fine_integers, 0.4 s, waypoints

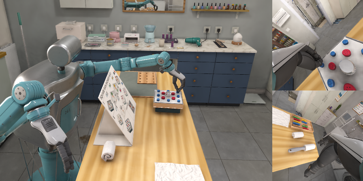R 463 -554 1073, 0 0 -100, 87 -50 0, 96, tips 15 -12 123, 21 106 124, 4 106 125. L 745 341 929, 1 -1 -100, -100 -9 -1, 0, tips 17 -46 123, 24 -53 125, 5 -49 124. Base. Camera 836 -1047 1588, -23 87 -44, 97 26 1
46308,-55386,107283,27212,15689,36,9600,1503,-1201,12308,2121,10563,12425,404,10632,12533,74484,34139,92860,-23129,21215,-187,0,1655,-4554,12290,2371,-5306,12519,542,-4932,12373,0,0,0

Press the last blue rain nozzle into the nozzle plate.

46548,-55259,107219,27211,15690,-6,9600,1500,-1198,12309,2123,10560,12426,403,10630,12534,74526,34286,93295,-23221,21154,5,0,1735,-6390,11527,2145,-4373,12100,536,-4209,11975,4,3,1
